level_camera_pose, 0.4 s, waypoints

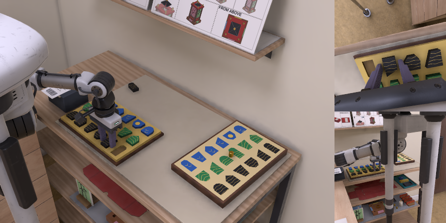R -195 877 988, 0 100 0, -72 0 69, 40. Base. Camera 1722, 0 61 79, 100 -1 0
R451719497500600500428500569040 B500500500

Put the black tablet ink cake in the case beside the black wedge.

R451716498500600500427500569040
